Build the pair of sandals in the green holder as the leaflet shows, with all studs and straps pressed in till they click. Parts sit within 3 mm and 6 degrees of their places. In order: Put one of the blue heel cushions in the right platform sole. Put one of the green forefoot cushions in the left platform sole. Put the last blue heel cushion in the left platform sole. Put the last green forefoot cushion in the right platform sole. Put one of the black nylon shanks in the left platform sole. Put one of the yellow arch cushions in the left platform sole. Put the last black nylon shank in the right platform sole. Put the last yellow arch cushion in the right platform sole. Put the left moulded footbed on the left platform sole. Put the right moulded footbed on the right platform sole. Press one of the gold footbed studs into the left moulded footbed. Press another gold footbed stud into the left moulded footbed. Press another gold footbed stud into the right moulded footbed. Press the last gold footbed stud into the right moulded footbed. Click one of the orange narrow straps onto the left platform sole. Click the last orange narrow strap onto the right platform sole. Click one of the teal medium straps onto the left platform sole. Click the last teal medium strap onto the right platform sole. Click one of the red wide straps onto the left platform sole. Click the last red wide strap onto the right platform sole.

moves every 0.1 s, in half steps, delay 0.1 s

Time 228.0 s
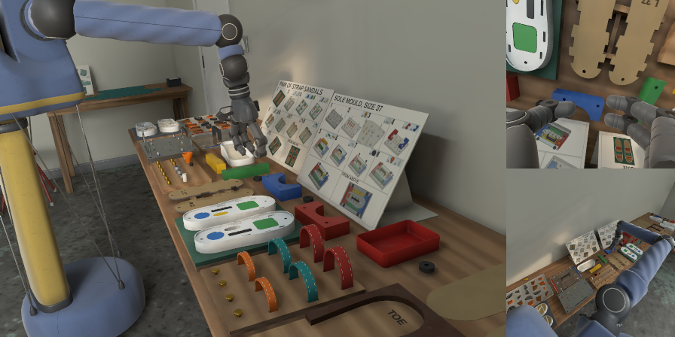C518 R490592566511599505452501588045t500466659i515533660m485533660e376482542

R494498611e534506516
R494498613502502500500e536500518
R493498613e541500521
R493496613
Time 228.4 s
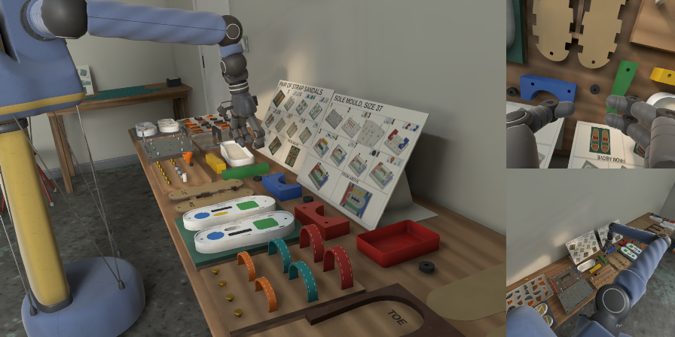C518 R489592590511599505453501588045t500466659i515533660m485533660e381482545

R493496613
R493496613
R494496613
R493496613
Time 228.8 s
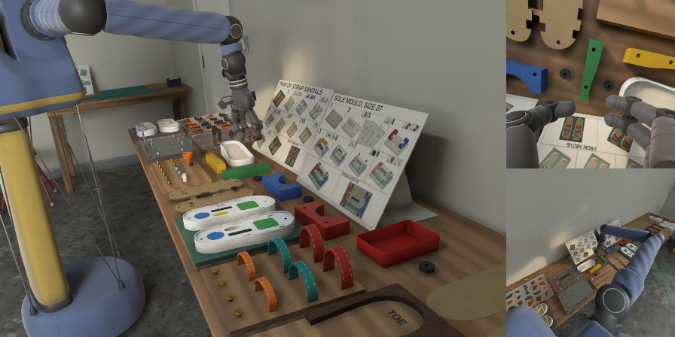C518 R488592614511599505453501588045t500466659i515533660m485533660e390481550

R493496613
R492496611502502500500
R493496613
R492496611
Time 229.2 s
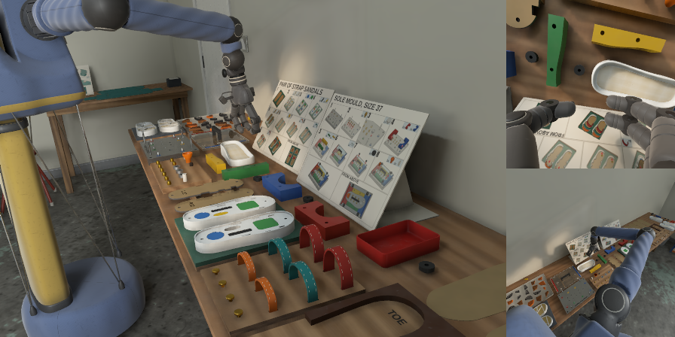C518 R487592638511599505454501589045t500466659i515533660m485533660e402480558

R493496613
R493496613
R493496613
R493498613
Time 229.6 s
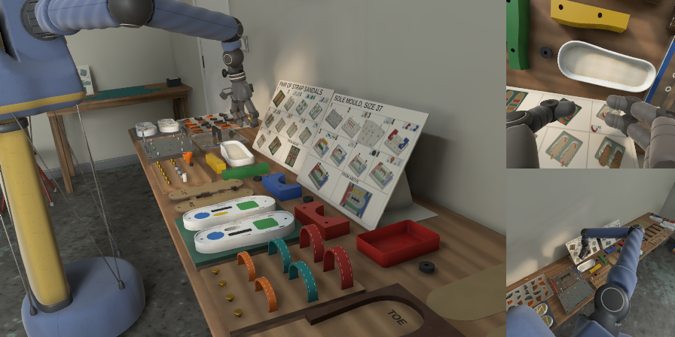C518 R486592662511599505454501589045t500466659i515533660m485533660e415479570

R494496613500502500500
R494496613
R492496611
R490498612
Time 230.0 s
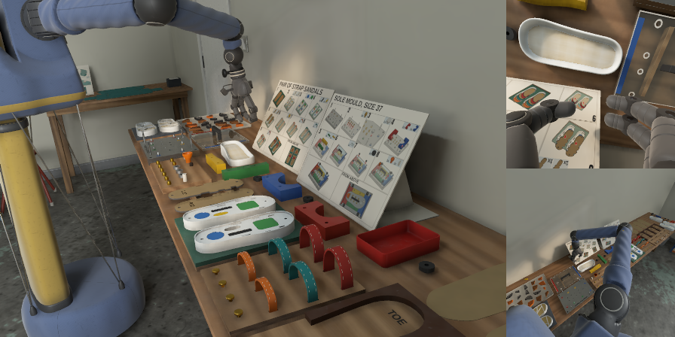C518 R485592686511599505455501589045t500466659i515533660m485533660e429479586

R492496611
R493496613502500500500
R493496613
R492496611
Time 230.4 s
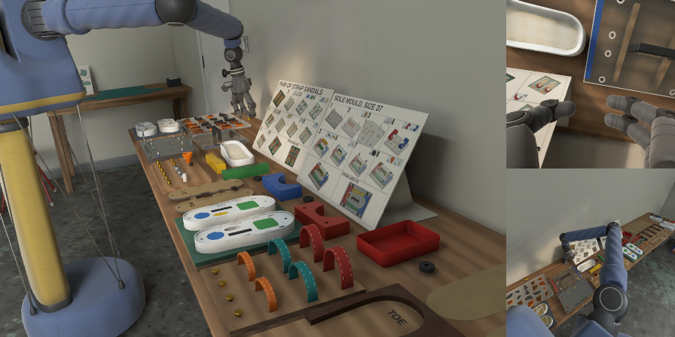C518 R484592710511599505455500589045t500466659i515533660m485533660e440480604

R492496611500502500500
R493496613
R493496613
R493496613
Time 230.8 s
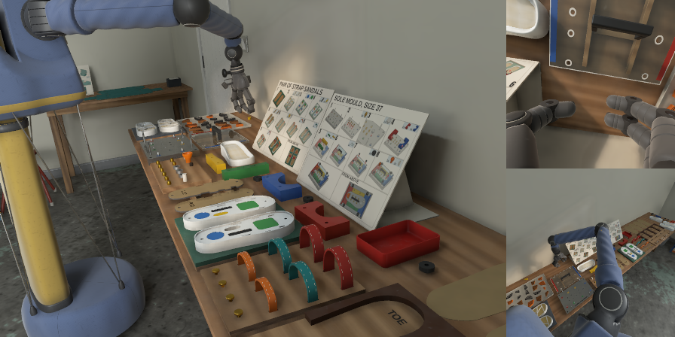C518 R483592734510599505456501590045t500466659i515533660m485533660e449482625

R493496613
R492496611
R492498611e520438616
R492498611e514434621
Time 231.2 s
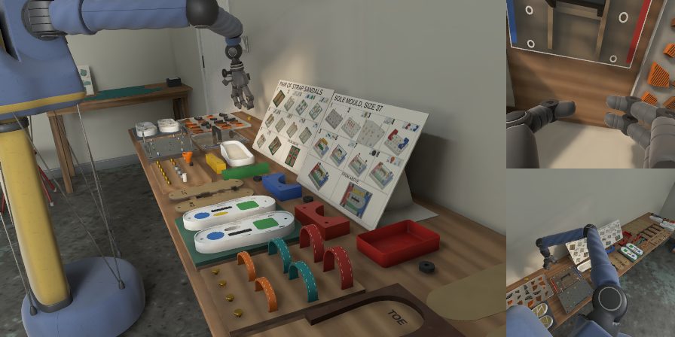C518 R481592758510599505456500590045t500466659i515533660m485533660e454484648

R496490619502502498500
R493494615
R494498609
R492498611
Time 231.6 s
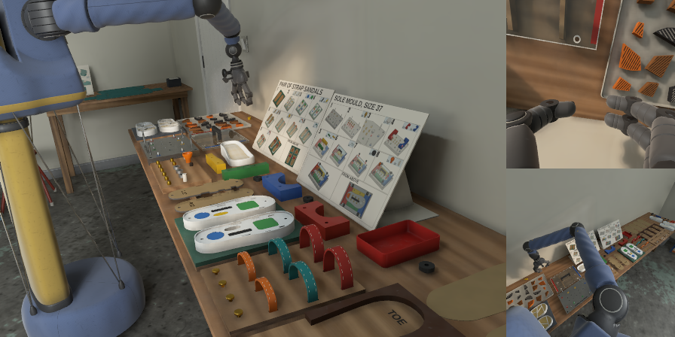C518 R480592782510599504457500590045t500466659i515533660m485533660e456476673

R493496613e491506614
R493496613e485504615
R492496611e480508613
R492498611e474514615
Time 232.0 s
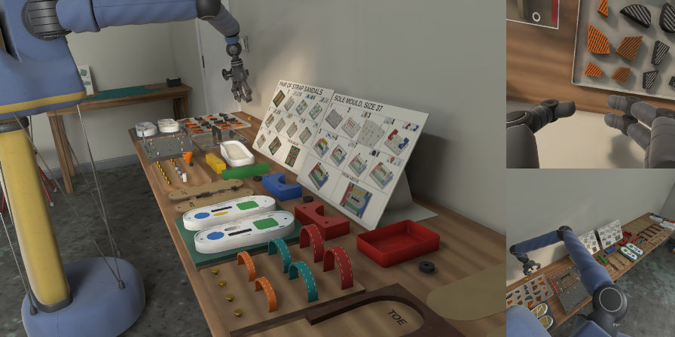C518 R479592806510599504457500590045t500466659i515533660m485533660e453477696

R492500611502502498500e467502618
R493518603e461500617
R492536591e459518607
R495552560e467538575
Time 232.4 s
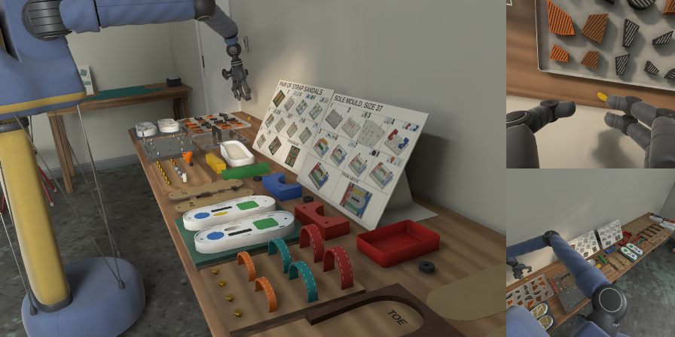C518 R478595829510599504458500591045t500466659i515533660m485533660e446477721

R498556531
R497546507
R498530498
R498512498
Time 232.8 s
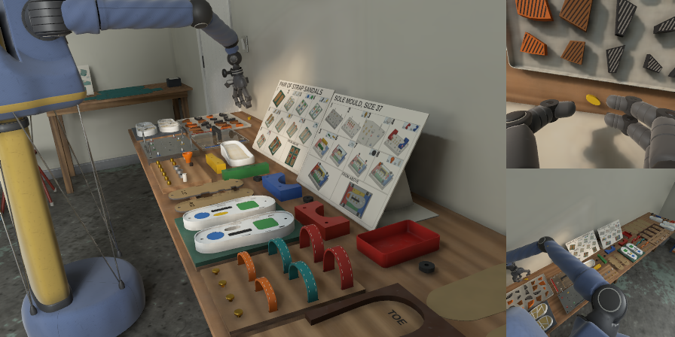C518 R478606835510599505458500591045t500466659i515533660m485533660e441483732

hold
hold
hold
R508512509
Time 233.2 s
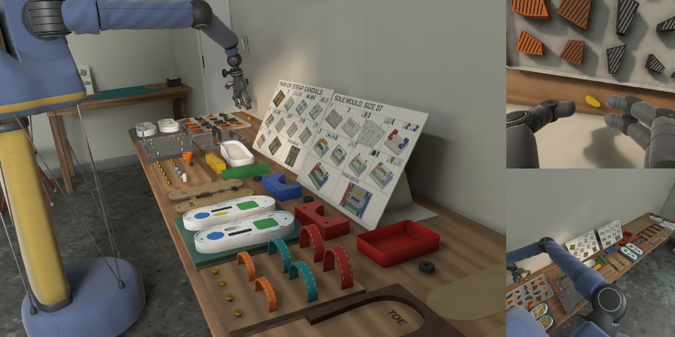C518 R478607835511599505458500591045t500466659i515533660m485533660e441485732

R518526519
R516542519
R511548514
R503544506
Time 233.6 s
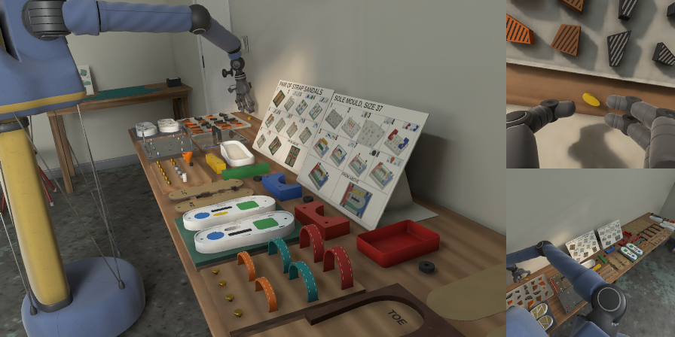C518 R481614838510599505458500591045t500466659i515533660m485533660e438489737

R500528500
R498512498
hold
R496498501
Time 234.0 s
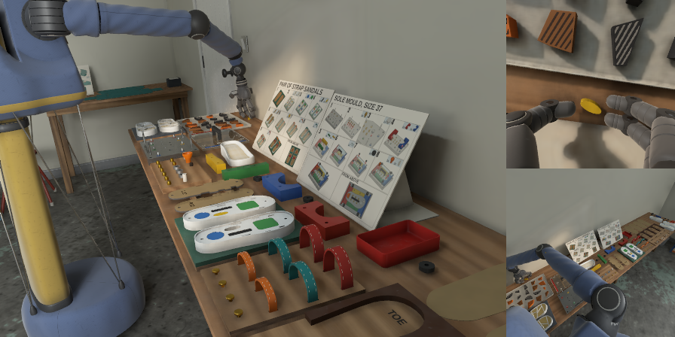C518 R482620838511599505458500591045t500466659i515533660m485533660e436494739

R496498501500500500500
hold
hold
R498498500
R496500501
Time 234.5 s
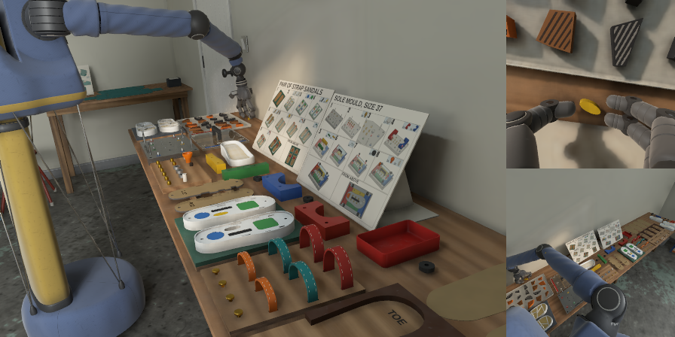C518 R482620839511599505458500591045t500466659i515533660m485533660e436495739

R496504501
R496504501
R498502500
R498502500
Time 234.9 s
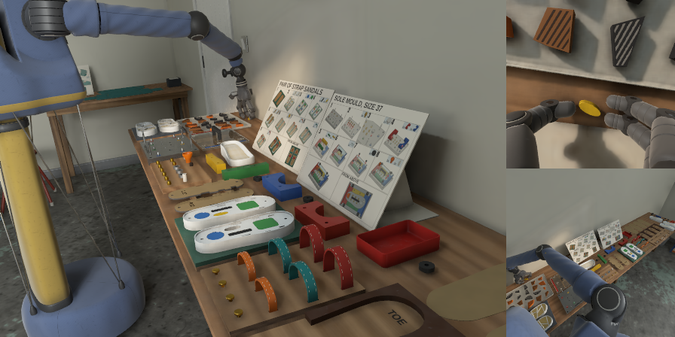C518 R482621839511599505458500591045t500466659i515533660m485533660e436495740

R498496498
R496496501
R498496500
hold
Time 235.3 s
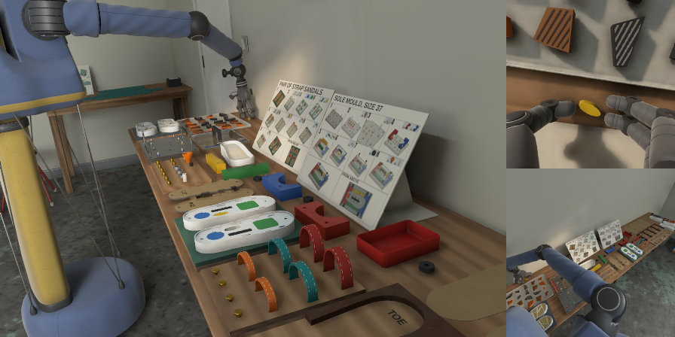C518 R482622839511599505458500591045t500466659i515533660m485533660e435496740

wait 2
R496496501t500499500i500500501m500499500
Rt500503500i500495500m500495500
R494496499
R495496497t500504500i500495500m500495500
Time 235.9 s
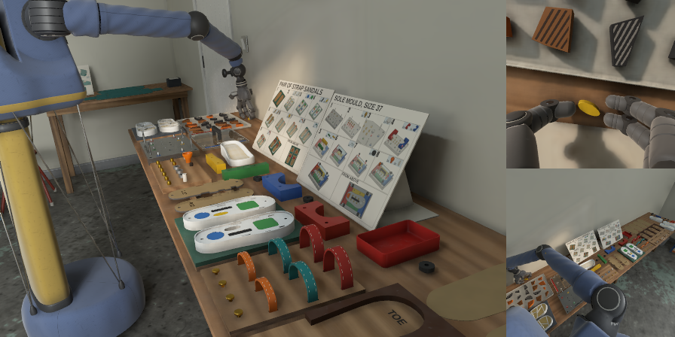C518 R481621839511599505458500591042t500467659i515531660m485531660e435495740

R498494498t500505500i500495500m500495500
Ri500495500m500495500
R496494501t500504500i500495500m500495500
Rt500503500i500495500m500495500
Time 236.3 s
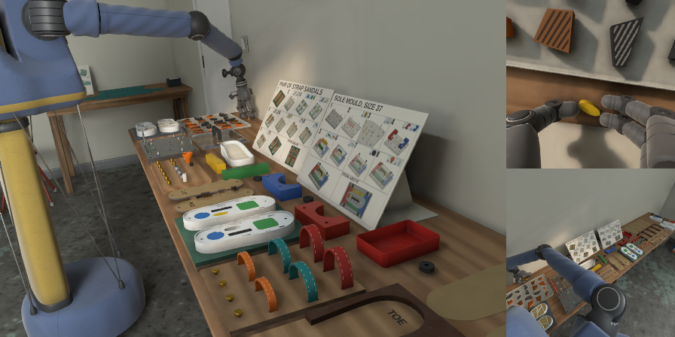C518 R481621839511599505458500591030t500472659i515525660m485525660e436495740

Rt500503500i500495500m500495500
Rt500503500i500495500m500495500
R496494499t500504500i500495500m500495500
Rt500504500i500495500m500495500
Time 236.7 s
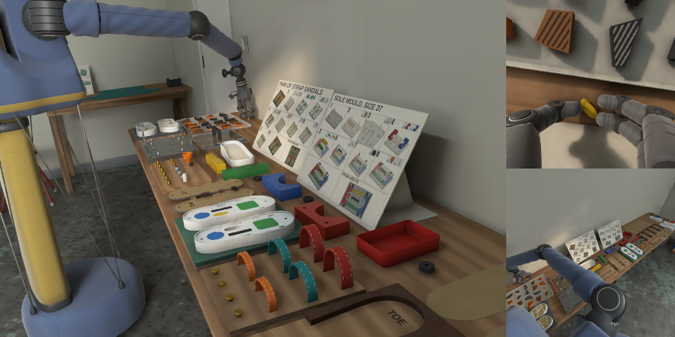C518 R481621839511599505458500591021t500475659i515519660m485519660e436495740

R498494500t500504500i500495500m500495500
Rt500505500i500495500m500495500
Rt500505500i500495500m500495500
Rt500505499i500495500m500495500
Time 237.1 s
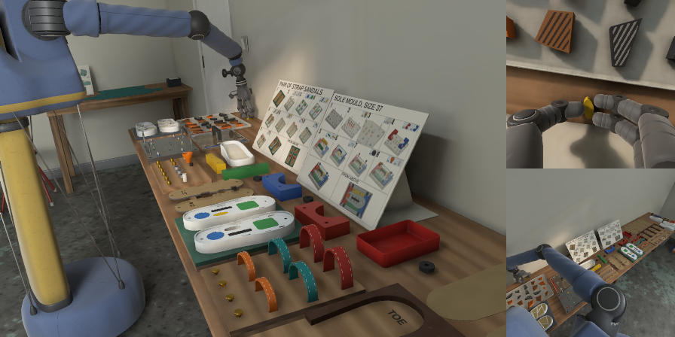C518 R481620839511599505458500591010t500481659i515512660m485514660e436495740

Rt500500499i500495500m500500499
Rt500502498i500499499m500498498
Rt500506496i500497497m500495497
Rt500509495i500496496m500493497
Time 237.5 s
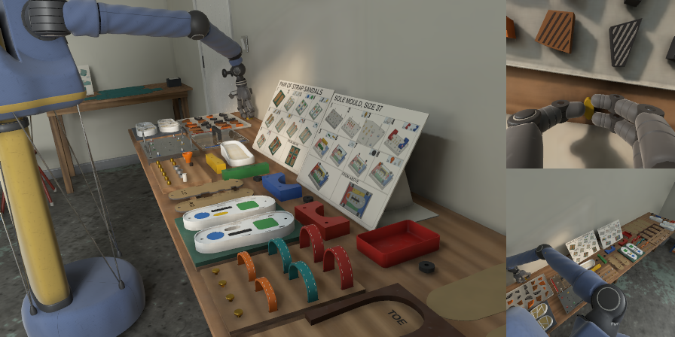C518 R481620839511599505458500591009t500481659i515510660m485513660e436495740

Ri500495497
Rt500507497i500496498m500495498
Rt500502499i500499499m500498499
Rt500499500i500501500m500501500
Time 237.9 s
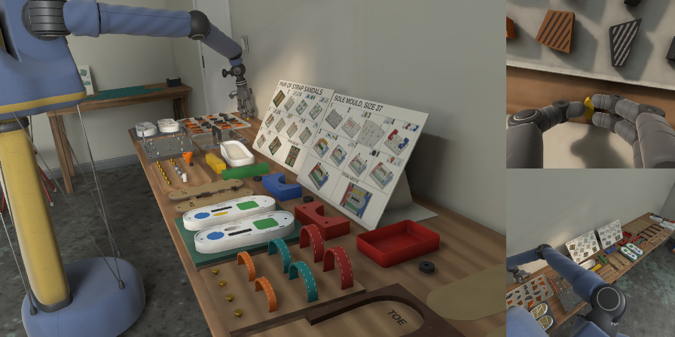C518 R481620839511599505458500591008t500481659i515510660m485514660e436495740

Rt500497500i500502500m500502500
Rt500496500i500504500m500504500
Rt500495500i500510500m500507500
Rt500498500
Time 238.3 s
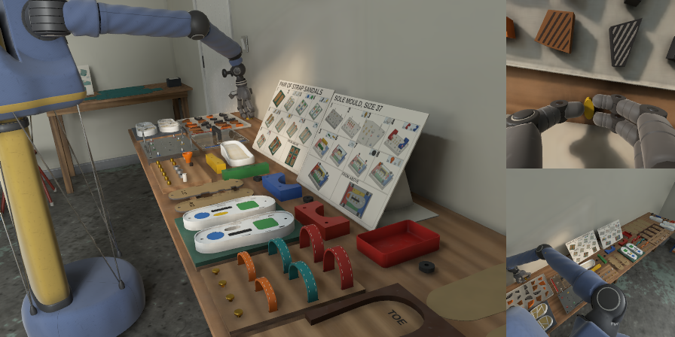C518 R481620839511599505458500591014t500478659i515513660m485516660e436495740

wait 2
Rt500501500
hold
R498496500
R500496500
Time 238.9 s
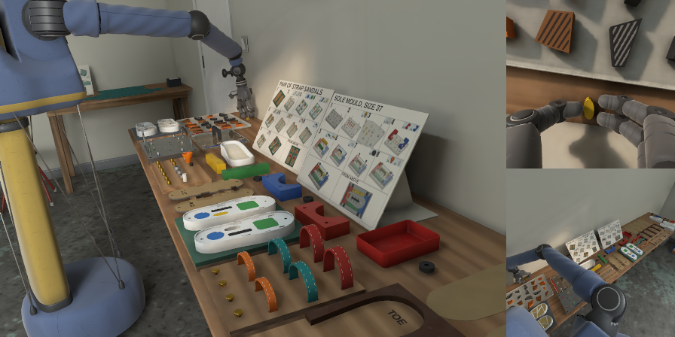C518 R481620839511599505458500591021t500477659i515521660m485521660e436495740

R502496502
R505496503
hold
hold
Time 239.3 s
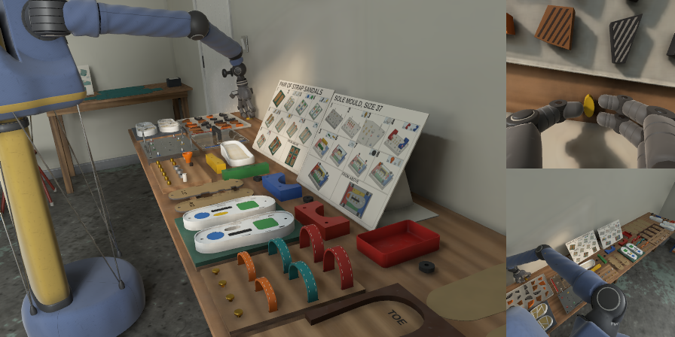C518 R483620840511599505458500591021t500477659i515521660m485521660e435495740

hold
hold
R500498500t500505500i500496501m500495500
hold
Rt500505499i500495500m500495499
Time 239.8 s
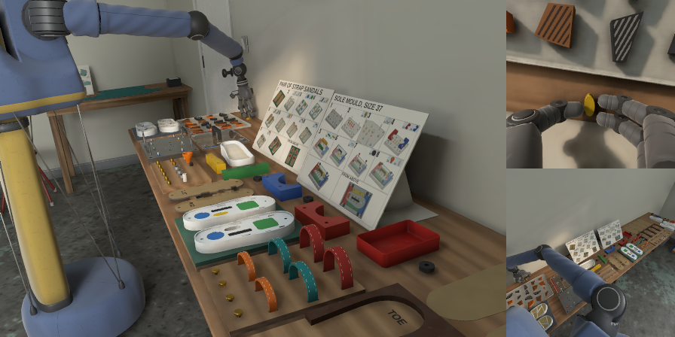C518 R483620840511599505458500591015t500481659i515518661m485518660e435495741

R498496500t500504500i500494500m500494500
Rt500503500i500494500m500495500
Rt500499500i500498500m500499500
Rt500502498i500498498m500498498
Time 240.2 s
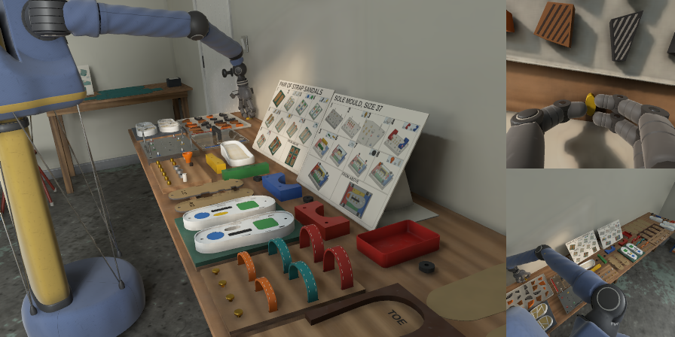C518 R483620840511599505458500591009t500483660i515515661m485514661e435495741

Rt500505495i500495496m500496496
Rt500509494i500494495m500494496
Rt500508495i500494496
R498494498t500509495i500492496m500493497
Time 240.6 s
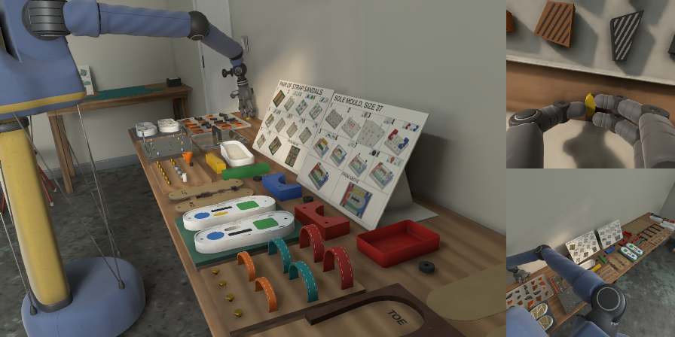C518 R483620840511599505458500591009t500483658i515515660m485514660e435495741

R498480498
R496462499
R494438499i500493497
R487420498
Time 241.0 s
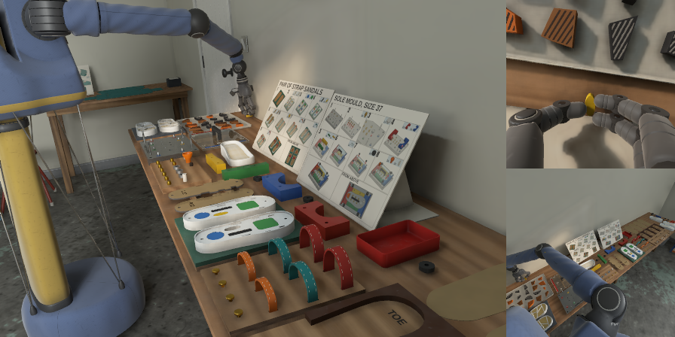C518 R483615839511599505458500591009t500483658i515514660m485514660e436493740

R472406493
R454404482500500500500e521440461
R428422475
R408446466
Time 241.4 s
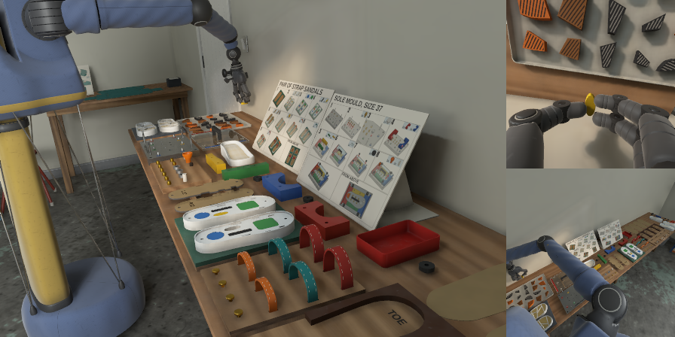C518 R476597837512599506458500591009t500483658i515514660m485514660e441481732

R394474465
R391488463
R387500462e511496473
R387500462e505470485
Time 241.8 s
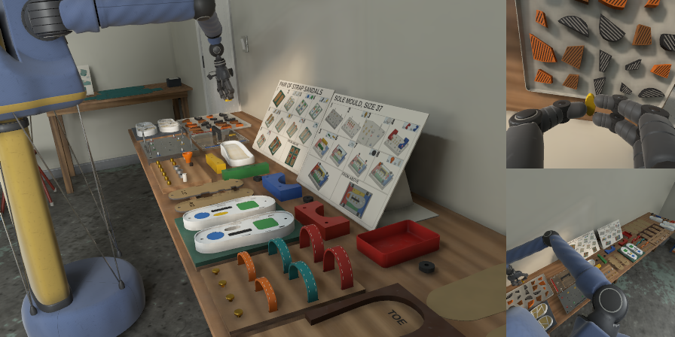C518 R455592829512599506458500591009t500483658i515514660m485514660e446477721

R385498462e502470491
R387500460e502492491
R393500463e501498496
R402500465e497472505
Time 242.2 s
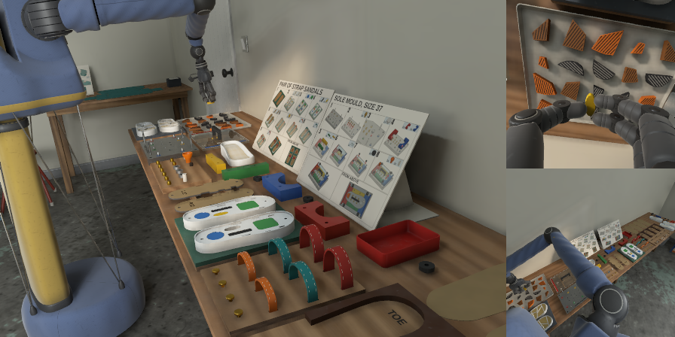C518 R432592821512599506458500591009t500483658i515514660m485514660e447471718

R422498474e496472509
R444500482e497490507
R470500491e499502504
hold
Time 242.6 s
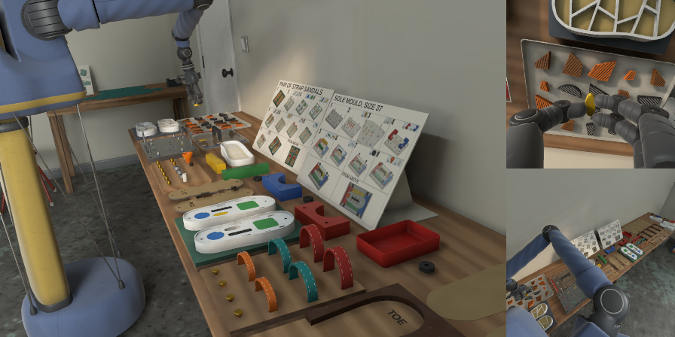C518 R418592816512599506458500591009t500483658i515514660m485514660e446466719

hold
hold
hold
B500497498
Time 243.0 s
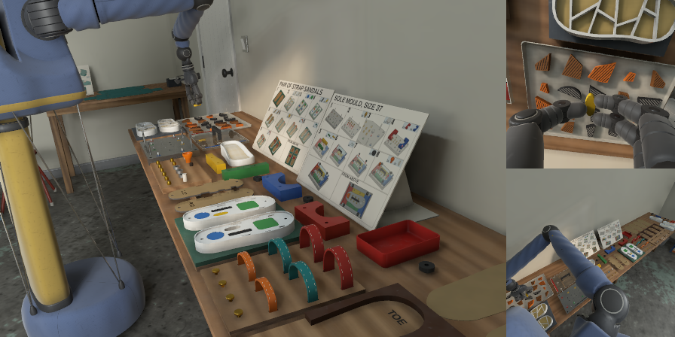C518 R418592815511599505458500591009t500483658i515514660m485514660e446466719

B500492494
B500486490
R499498496 B500480487
B499474483
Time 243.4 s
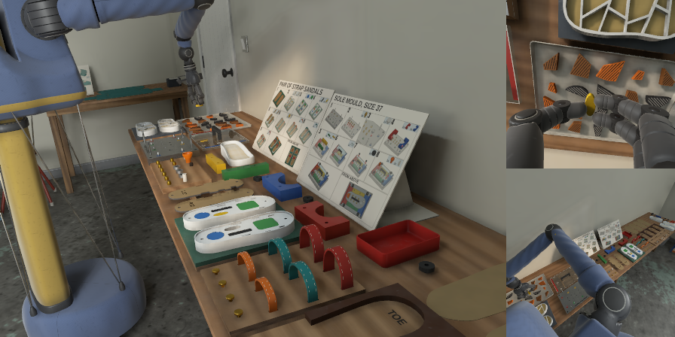C518 R424592807511599505460500592009t500483658i515514660m485514660e450466710

B499468478
B499463474
B499458472
B498454469
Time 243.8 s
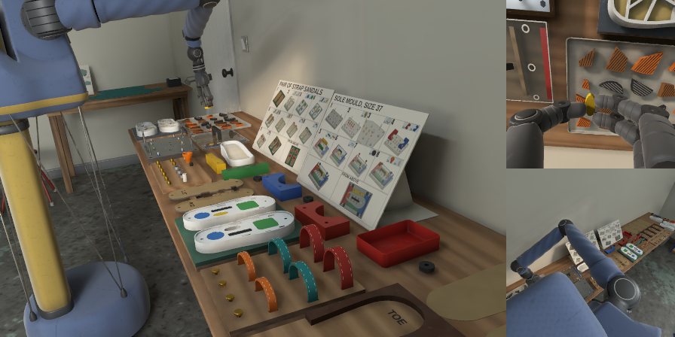C518 R437592786512599504466500594009t500483658i515514660m485514660e456466691

B498451466
B498448463
B498444462
B498442461
